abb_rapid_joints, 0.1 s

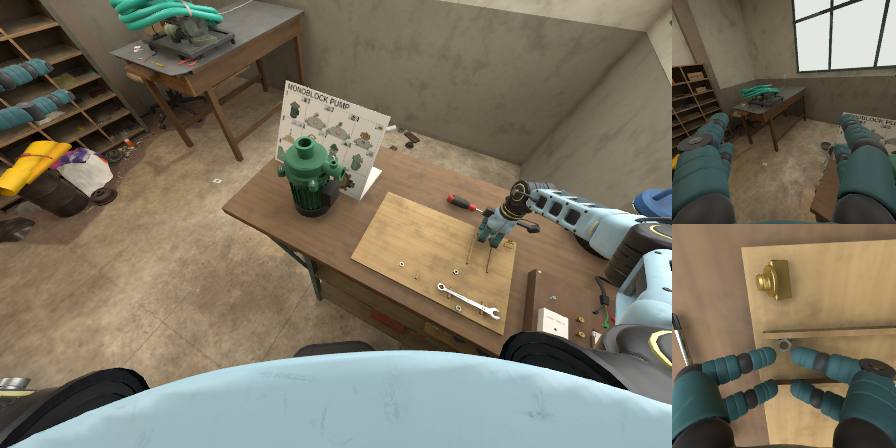R joints 56 61 -87 53 -87 59 26, 454 -533 12, 0 0 -100, -81 58 0, 12, tips 19 -14 109, 19 14 109, -19 14 109, -19 -14 109. L joints -7 47 47 137 -128 60 -83, 477 424 528, 100 4 -7, 3 -99 -14, 112, tips 19 66 131, 19 -66 131, -19 -66 131, -19 66 131. Torso joints 769. Base. Camera 122 -6 675, 53 -4 -84, -8 -100 0
T_ROB_R: MoveAbsJ [55.8,61.0,-86.9,52.9,-86.6,58.7,26.0], vmax, fine, tool0;
T_ROB_R: g_MoveTo 11.8;
T_ROB_R: Set_thumb [18.6,-14.1,109.0];
T_ROB_R: Set_index [18.6,13.9,109.1];
T_ROB_R: Set_middle [-18.6,13.9,109.2];
T_ROB_R: Set_ring [-18.6,-13.7,109.1];
T_ROB_L: MoveAbsJ [-7.4,47.4,47.1,137.0,-127.7,59.6,-83.1], vmax, fine, tool0;
T_ROB_L: g_MoveTo 111.7;
T_ROB_L: Set_thumb [18.6,66.1,131.0];
T_ROB_L: Set_index [18.6,-66.1,131.0];
T_ROB_L: Set_middle [-18.6,-66.1,131.0];
T_ROB_L: Set_ring [-18.6,66.1,131.0];
Set_torso [768.9];
Set_base [0.0,0.0,0.0];

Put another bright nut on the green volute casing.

T_ROB_R: MoveAbsJ [54.8,59.5,-86.8,50.5,-86.1,57.7,25.0], vmax, fine, tool0;
T_ROB_R: g_MoveTo 12.2;
T_ROB_R: Set_thumb [18.6,-14.3,109.3];
T_ROB_R: Set_index [18.6,14.3,109.4];
T_ROB_R: Set_middle [-18.6,14.3,109.5];
T_ROB_R: Set_ring [-18.6,-14.1,109.4];
T_ROB_L: Set_index [18.6,-66.2,131.0];
T_ROB_L: Set_middle [-18.6,-66.2,131.0];
Set_base [0.0,-0.1,0.0];
